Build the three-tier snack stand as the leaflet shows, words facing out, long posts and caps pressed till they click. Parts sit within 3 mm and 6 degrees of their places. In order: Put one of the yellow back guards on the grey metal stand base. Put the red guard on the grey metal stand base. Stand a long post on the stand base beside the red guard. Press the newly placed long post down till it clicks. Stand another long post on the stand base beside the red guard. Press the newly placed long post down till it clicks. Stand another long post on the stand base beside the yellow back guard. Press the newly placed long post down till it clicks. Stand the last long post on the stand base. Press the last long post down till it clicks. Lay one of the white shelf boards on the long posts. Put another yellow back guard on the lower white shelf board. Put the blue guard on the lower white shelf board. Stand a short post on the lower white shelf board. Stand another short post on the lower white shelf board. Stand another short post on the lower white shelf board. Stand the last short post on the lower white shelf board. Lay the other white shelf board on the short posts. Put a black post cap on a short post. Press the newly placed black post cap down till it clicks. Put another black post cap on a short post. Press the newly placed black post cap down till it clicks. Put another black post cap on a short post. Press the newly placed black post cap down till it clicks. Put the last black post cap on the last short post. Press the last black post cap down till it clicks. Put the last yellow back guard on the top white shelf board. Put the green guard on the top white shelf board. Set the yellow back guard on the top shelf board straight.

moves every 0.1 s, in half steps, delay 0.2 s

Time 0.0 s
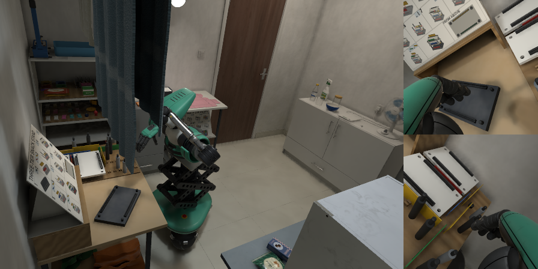C528 R384691641501600500424501435096t515488623i521606624m504606625r487607622l472604602e407678735 L445691556501600500576500565096t515512623i521394624m504394625r487393622l472396602e531682535

hold
R502496501 L502496501
R504486502e507486504 L504486502e493498496
R503474504499500502500e512468507 L504474502499500502500e489490494
R503462504e515452510 L503464504e492478498
R504458505e518440509 L504456505e496466503
R504450502e520434509 L504450502e495460504
R502442501e521430507 L502442501e493458505
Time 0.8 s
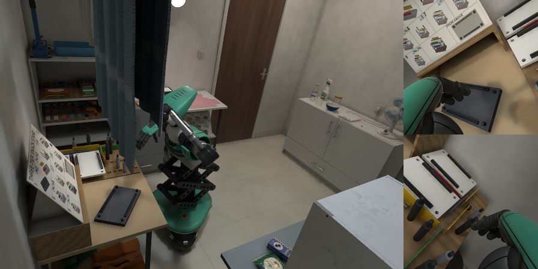C528 R384686642500600500424500435096t515488623i521606624m504606625r487607622l472604602e409672736 L446686557500600499576501564096t515512623i521394624m504394625r487393622l472396602e529679534

R500448500e517436507 L500450500e494460506
R500456500499500502500e516440508 L500456500e501460507
R500460500e514442507 L500460500497500501500e503460506
R500456500e515440506 L500456500e503458508
R500458500e513442505 L500458500e503460508
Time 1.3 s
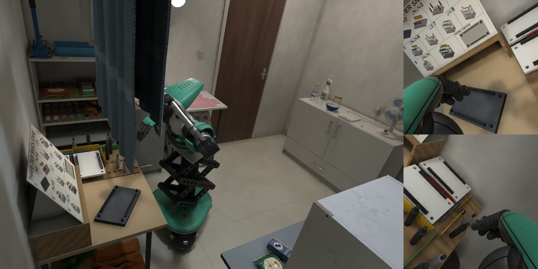C528 R385672642500600499424499435096t515488623i521606624m504606625r487607622l472604602e415652738 L446672557500600499576500564096t515512623i521394624m504394625r487393622l472396602e529667536

R500458500e513442505 L500458500e503460508
R500458500e512442504 L500458500e503460508
R500456500e512442504 L500456500e503458508
R500458500e512442504 L500458500e503460508
R500456500e512442502 L500458500e503460508
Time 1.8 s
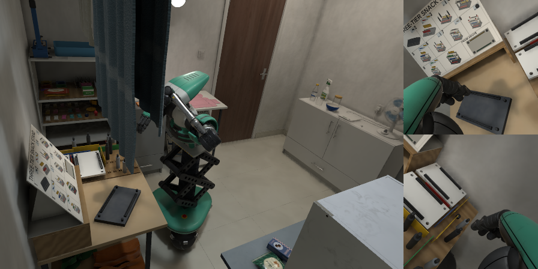C528 R385661642499600500424499435096t515488623i521606624m504606625r487607622l472604602e418637738 L446661557500600498577501564096t515512623i521394624m504394625r487393622l472396602e529656538

R498458499e511444501 L498460499e503460508
R498458499e509446500 L499458497e501462507
R498460499e508448502 L501460498e501462507
R500460500e508448502 L500458500e501462507
R500460500e508446502 L500458500501500498500e499462506
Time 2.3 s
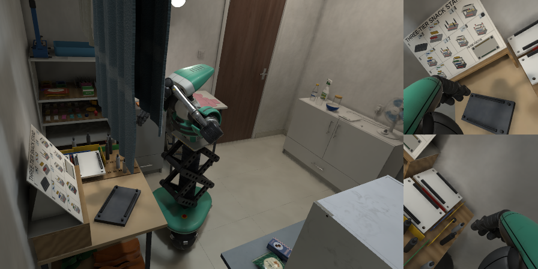C528 R384651642499600500424499435096t515488623i521606624m504606625r487607622l472604602e421625739 L446651557500600498577501564096t515512623i521394624m504394625r487393622l472396602e530648540

R500454500e509444500 L498454499e496460507
R498454499501500498500e508444497 L498456499e498462508
R498458499e505448498 L498458499e499466506
R498460499e504450500 L499460497e499466506
R498458499e504450500 L498460499e497466505
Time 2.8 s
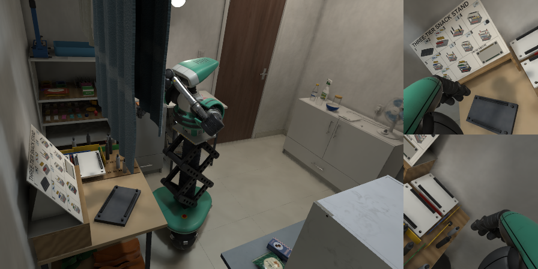C528 R384640642500600500424500435096t515488623i521606624m504606625r487607622l472604602e423611739 L446640557501600499577500564096t515512623i521394624m504394625r487393622l472396602e529638542

R500462500e504452500 L500464500e495470504
R500470500e502454501 L500470500e495476504
R499480497e500466500 L498480499
L498490499e490496502
L499500497501500498500e487510500
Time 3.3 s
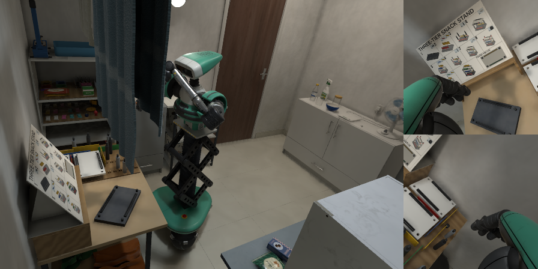C528 R384630642500600500424500435096t515488623i521606624m504606625r487607622l472604602e424599739 L446630557500600499577500564096t515512623i521394624m504394625r487393622l472396602e528631543

Le491508500
R500496500500500500500
hold
hold
hold
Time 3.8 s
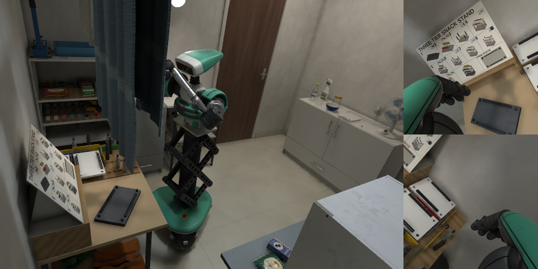C528 R384629641501600500424500435096t515488623i521606624m504606625r487607622l472604602e424596738 L445630556501600500577499564096t515512623i521394624m504394625r487393622l472396602e527631543

Ri501500500r500489501l500498501
Ri502500500m501500500r500458494l502476507
Ri502500500m502500500r502437467l506446496
Rm502500500r503451448l507440468
Rl505464455
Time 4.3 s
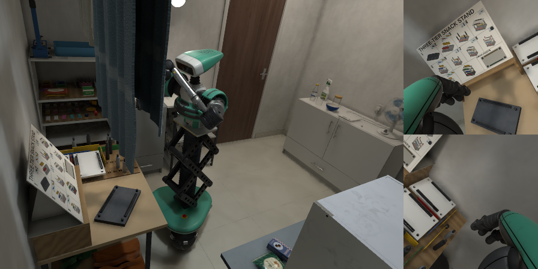C528 R384629641501600500424500435096t515488623i523605624m505606625r487574619l473587608e424596738 L445630556501600500577499564096t515512623i521394624m504394625r487393622l472396602e527631543

Rl501491466
Rl500501485
Ri500498501r500501495l500501494
Rt500506501i500491501m500494500 L510510489e522500498
Rt500511501i500486501m500488500 L526530473e553508494
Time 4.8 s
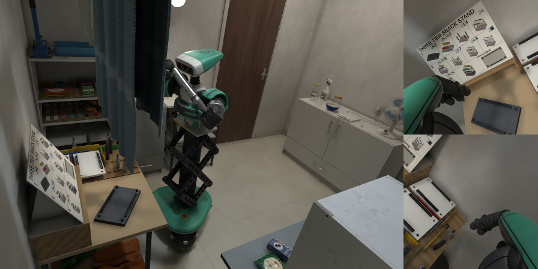C528 R384629641500600500424500435096t515488623i523606624m506606625r490539570l479539562e424596738 L445630556501600499577500564096t515512623i521394624m504394625r487393622l472396602e527631543

R500498500t500512501i501488500m500488500 L543552457e582520494
Rt500512500i501490500m500488500 L557566448503500499500
Rt500512500i500489500m500488500 L563572445
Rt500513500i500489500m500488500 L567574447
Rt500512500i500489500m500488500 L570574453
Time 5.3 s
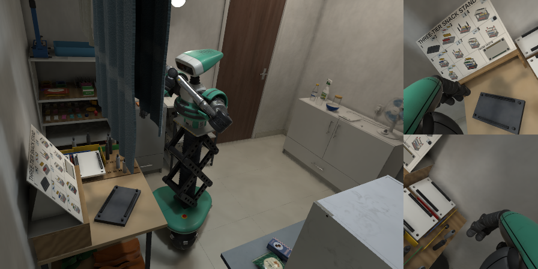C528 R384629641501600500424500435074t515502624i524589626m506592625r490540566l479539559e423596738 L453639549501600500577499564096t515512623i521394624m504394625r487393622l472396602e541635542

Rt500511500i500488500m500488500 L573572457
Rt500510500i500488500m500488500 L575572461501498498500
Rt500509500i500494500m500495500 L580574465
Rt500504500i500497500m500495500 L580574472
Rt500503500m500496500 L583572476
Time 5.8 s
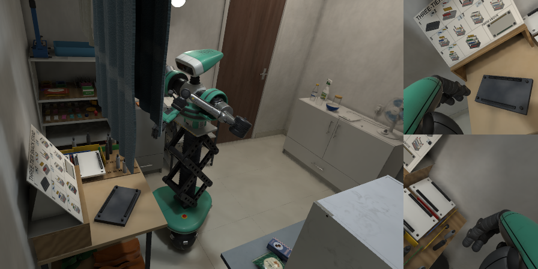C528 R384629641501600500424500435036t515520624i524570626m506572625r490540566l479539559e424596738 L471658537502600500576498564096t515512623i521394624m504394625r487393622l472396602e569641549

Rt500502499i500497499m500498499 L585570481503500499500
Rt501513497i499493498m500494498r500501498l500500498 L586568487
Rt500502500i500499500m500499500r500501500l501500500 L588568492
Rt500507498i499497499m500496499r500500499l500500499 L590568498
Rt499495502i500504501m500502501r500500501l500500501 L591566503
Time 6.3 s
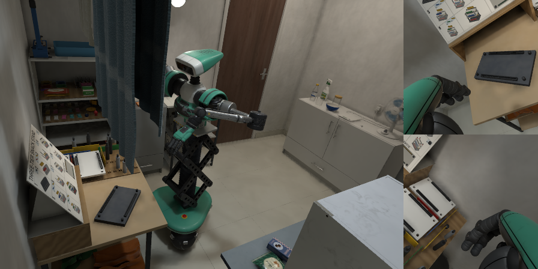C528 R384629641501600500424500435017t516531623i523563624m506564624r490541565l479539558e424596738 L495679531503600502576497564096t515512623i521394624m504394625r487393622l472396602e596634572

Rt500496501 L594564507501498498500
Rr500500501 L594562511e534486586
L593560517e528490585
L593558522e521490584
L595554525501500498500e515488583
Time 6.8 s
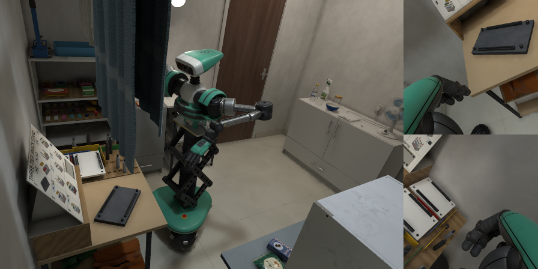C528 R384629641501600500424500435023t515528624i523566625m506566625r490541566l479539559e424596738 L516694532503600502576496565096t515512623i521394624m504394625r487393622l472396602e604630590

L596554528
L594554532
L584548529503500499500e500478556
L573540525e481428515
L551526515501500498500e473416486
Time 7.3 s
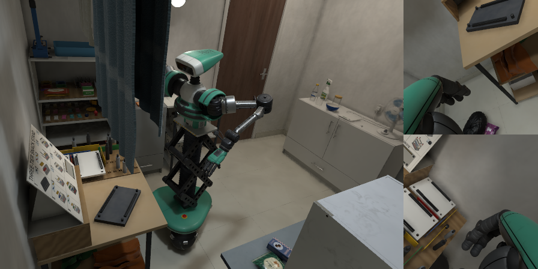C528 R384629641500600500424500435024t515528624i523566625m506566625r490540566l479539559e424596738 L540708539504600503576495565096t515512623i521394624m504394625r487393622l472396602e608627612

L525512504
hold
hold
hold
hold
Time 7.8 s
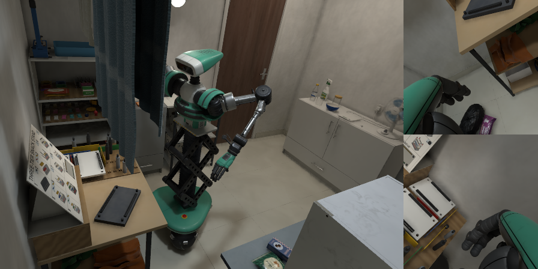C528 R383629641500600500424500435024t515528624i523566625m506566625r490540566l479539559e424596738 L551714542504600504576494565096t515512623i521394624m504394625r487393622l472396602e605616613

L499500502 B500501500
R500500500 B504505502
B510514505
B517523509
B523533512
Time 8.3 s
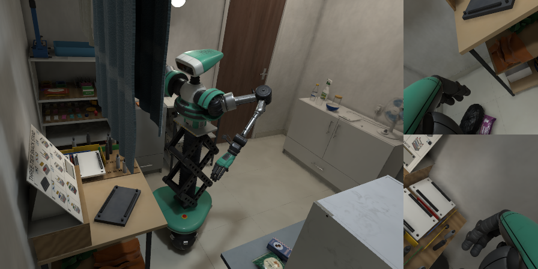C528 R384629640500600500424500435024t515528624i523566625m506566625r490540566l479539559e423596735 L551714542504600504576495565096t515512623i521394624m504394625r487393622l472396602e605616611

B528540514
B533548516
B536552519
L501500498 B539556521
B540558521
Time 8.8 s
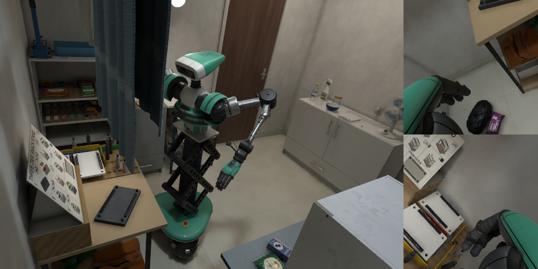C528 R388629610500600500428500431024t515528624i523566625m506566625r490540566l479539559e422596705 L559714520504600504573494568096t515512623i521394624m504394625r487393622l472396602e610616590

B540558521
B539556520
B536553519
B533548517
B528541515
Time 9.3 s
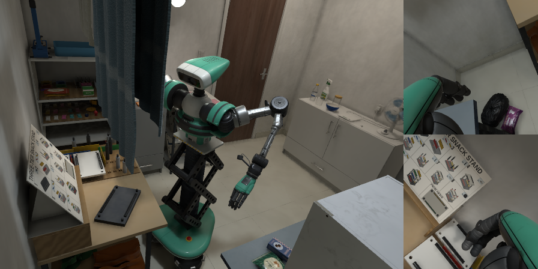C528 R396629566500600500433501426024t515528624i523566625m506566625r490540566l479539559e423596664 L574715489504600505567494574096t515512623i521394624m504394625r487393622l472396602e619616563

B523533512
B517524509
B511514505
hold
hold
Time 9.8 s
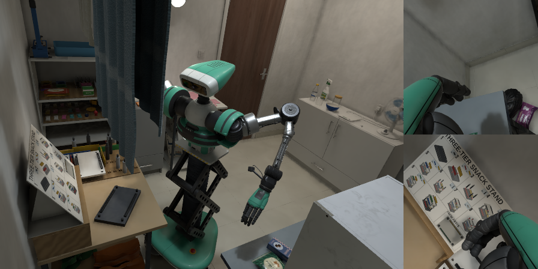C528 R402629540500600501436501423024t515528624i523566625m506566625r490540566l479539559e425596644 L584715471503600505564494576096t515512623i521394624m504394625r487393622l472396602e625616550

hold
hold
hold
hold
hold
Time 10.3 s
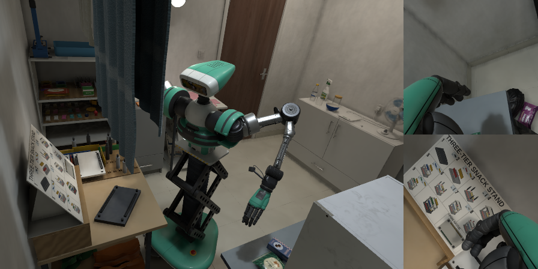C528 R402629540500600500436500423024t515528624i523566625m506566625r490540566l479539559e425596642 L584714471503600504564494577096t515512623i521394624m504394625r487393622l472396602e625616549

hold
hold
hold
hold
R498500499
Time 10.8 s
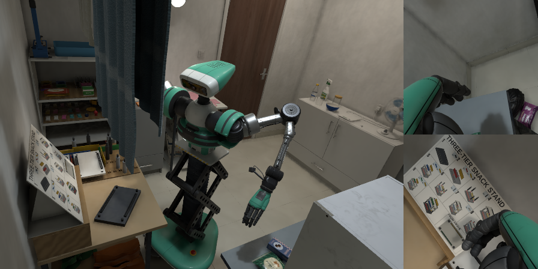C528 R402629540500600500436500423024t515528624i523566625m506566625r490540566l479539559e425596642 L584714471503600505564494577096t515512623i521394624m504394625r487393622l472396602e625616549

R493500505499502502500
R486500513501504503500e507500508
R478500520502506505500e511498513
R470500527501508507500e514498516
R461502536503510508500e515500524
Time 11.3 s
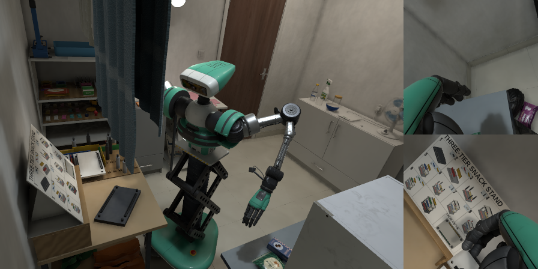C528 R401629540499600500435500424024t515528624i523566625m506566625r490540566l479539559e426597643 L584714470503600505564494577096t515512623i521394624m504394625r487393622l472396602e625616549

R453504545502512510500e519502528
R449506554503514511500e522504532
R446506564503516511500e525508534
R443508574503518511500e528510537
R441512582503518511500e530514541
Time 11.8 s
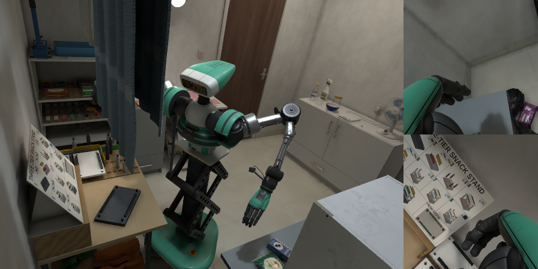C528 R389630552491600502428495431024t515528624i523566625m506566625r490540566l479539559e431598651 L584714471503600505564494577096t515512623i521394624m504394625r487393622l472396602e625616549

R440514588503518511500e531518544
R443520594502520510500e531524544
R449528597503520508500
R452536599502518505500
R458542597501518503500e529540543
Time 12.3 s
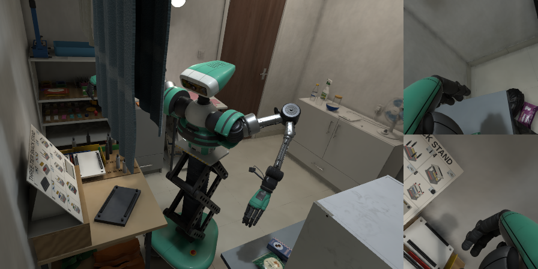C528 R375634571484599505419490442024t515528624i523566625m506566625r490540566l479539559e437602660 L584714471503600505564494577096t515512623i521394624m504394625r487393622l472396602e625616549

R464550594501516503500e527548544
R472558587500514500500e526552541
R479566579499512497500e523554537
R487572568497508496500e522562535
R492574554497506496500e517562527
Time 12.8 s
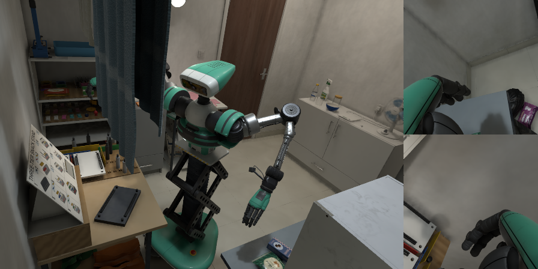C528 R365645595483598507412488454024t515528624i523566625m506566625r490540566l479539559e444613671 L584714471503600505564494577096t515512623i521394624m504394625r487393622l472396602e625616549

R496576541497504494500e513562523
R500576530497502494500e510562519
R505574516497500494500e508560515
R508570506496498495500e506556510
R511564497494496494500e505552507
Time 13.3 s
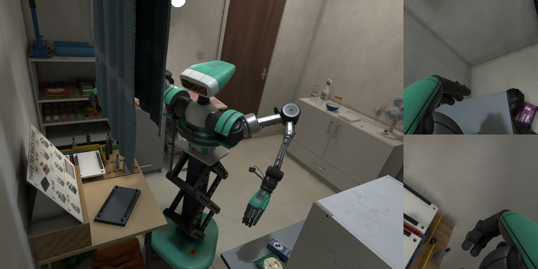C528 R363664608487599504410490458024t515528624i523566625m506566625r490540566l479539559e449629678 L584714471503600505564494577096t515512623i521394624m504394625r487393622l472396602e625616549

R512558490494494494500e503548504
R511552488496494495500e498544499
R510544485496494495500e498538499
R508534484e496532498
R507526486496496498500e500524500
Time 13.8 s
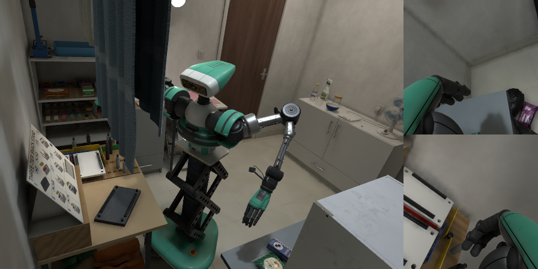C528 R366681606492600499411492455024t515528624i523566625m506566625r490540566l479539559e450644680 L584714471503600505564494577096t515512623i521394624m504394625r487393622l472396602e625616549

R506520489e500518500
R504510493498498499500e500512500
hold
R501502498
hold
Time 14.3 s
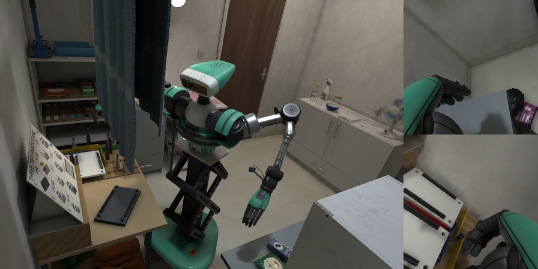C528 R368687604493600496412492453024t515528624i523566625m506566625r490540566l479539559e450648680 L584714471503600505564494577096t515512623i521394624m504394625r487393622l472396602e625616549

hold
R498512495500498500500t500501500i500499500m500499500
R498530487t500504500i500495500m500495500
R496556486499498502500
R496578491t500501500i500499500m500499500
R497592496t500509498i500496499m500496499r500500499l500500499e491508495
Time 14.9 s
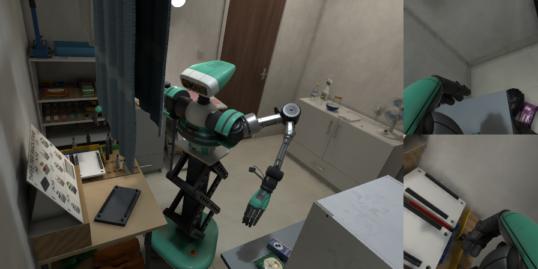C528 R367691602493600496413492452018t515530624i523563626m506563625r490540566l479539559e448648679 L584714471503600505564494577096t515512623i521394624m504394625r487393622l472396602e625616549

R501596498t500501500i500499500m500499500r499500500l501500500
R501596498t500503499i500497499m500497499
R502592501t501510497i499493498m500494498r500500497l500500498
R502580501502500501500t500498501i500501500m500501500r501500500l500500501e481512492
R502562501m500503501r500500501l500500501e488514493 Le499504502
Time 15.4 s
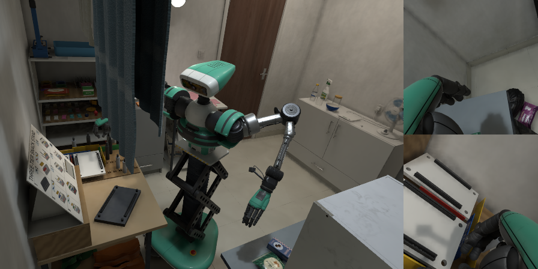C528 R367712601493600496413492452011t515534623i523560625m506560625r490540566l479539559e446649678 L584714471503600505564494577096t515512623i521394624m504394625r487393622l472396602e625616549

R501534498e493508496
R500510500e498502499
Re500500500
hold
R500502500
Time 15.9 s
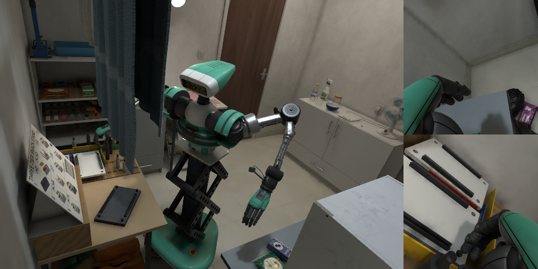C528 R367726601492600496413492452013t515533624i523561625m506561625r490540566l479539560e443651677 L584714471503600505564494577096t515512623i521394624m504394625r487393622l472396602e625616549

R497522501
R496540500t500503500i500498500m500498500
R496548500t500505500i500496500m500496500
R498542499498500499500t500505500m500496500
R500524500t500505500i500496500m500496500
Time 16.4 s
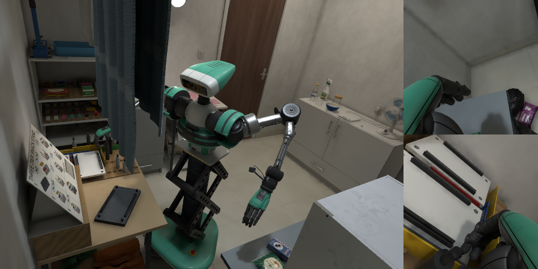C528 R367730601493600497413492452013t515533624i523561625m506560625r490540566l479539560e441651676 L584714471503600505564494577096t515512623i521394624m504394625r487393622l472396602e625616549

R503508499500500500500t500505500i500496500m500496500
Rt500505500i500496500m500496500
R500500500t499500500i500495500m501500500
Rt500505498i500499499m500499499
R500498500t501511496i499497498m500496498r500500498l500500498
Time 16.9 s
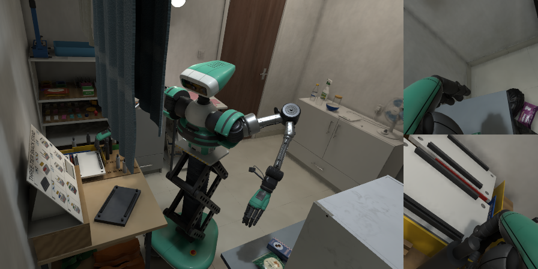C528 R367735601493600496413492452000t515539625i524555626m506555626r490540566l479539560e439653675 L584714471503600505564494577096t515512623i521394624m504394625r487393622l472396602e625616549

R500480500t501516494i499496497m499494497r500500497l501500497e507498504
R500458500i498494498m499493497r500500497e512494507
R500440500i498493498r500500497l501501497e516490508
R500436500r500500497e519486512
R500456500i499493497r500500497l500500498
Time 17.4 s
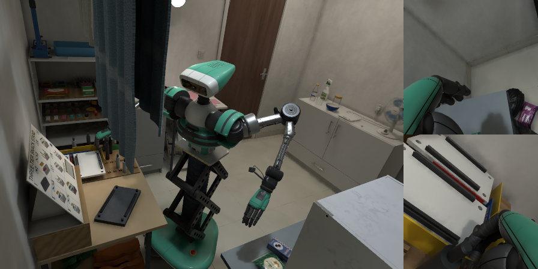C528 R366730601493600496413492452000t515541624i523555625m506554625r490540563l479539557e442651676 L584714471503600505564494577096t515512623i521394624m504394625r487393622l472396602e625616549

Rr500500497l500500498
hold
R498500499r500501497l500501498
hold
hold
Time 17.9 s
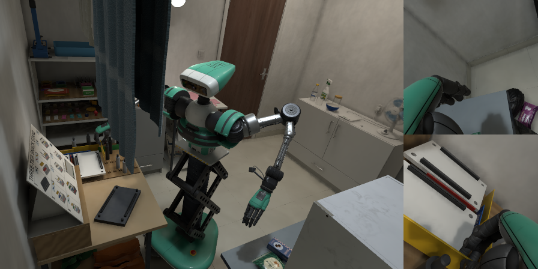C528 R367723601493600496413492452000t515541624i524554625m506554625r490540559l479540554e443650677 L584714471503600505564494577096t515512623i521394624m504394625r487393622l472396602e625616549

Rr500501499l500501499
R498498499
hold
Rr500501499
hold
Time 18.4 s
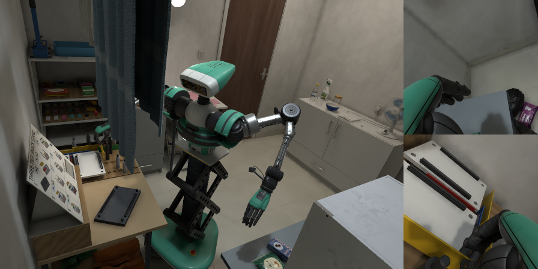C528 R366723601493600496413492452000t515541624i524554625m506554625r490542557l478542551e443650677 L584714471503600505564494577096t515512623i521394624m504394625r487393622l472396602e625616549

hold
R502472496
R505442491
R515420472e506496501
R524418450e492504498
R532436426
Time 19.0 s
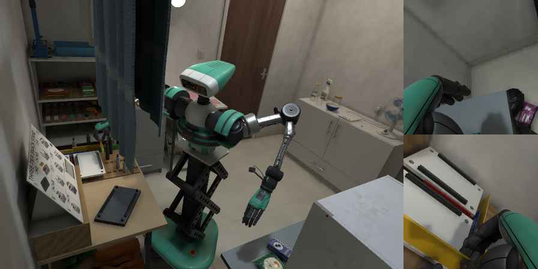C528 R368713598493600496413492452000t515541624i524554625m506554625r490542556l478542551e444649678 L584714471503600505564494577096t515512623i521394624m504394625r487393622l472396602e625616549

R539462414500504500500
R541486409498516499500
R540500411496528498500
R542512407496530500500
R545518402496526500500
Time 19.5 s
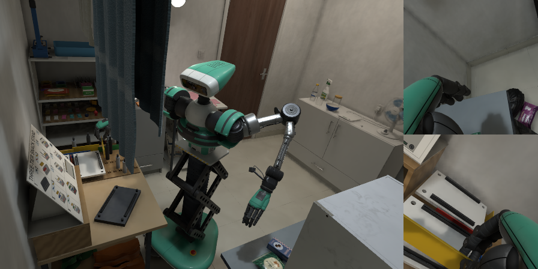C528 R376704580493600496409492458000t515541624i524554625m506554625r490542556l478542551e436649673 L584714471503600505564494577096t515512623i521394624m504394625r487393622l472396602e625616549

R547522398496522500500
R546522400498520499500
R546522400498520499500
R547520398498518499500e430478359
R547520398496518500500
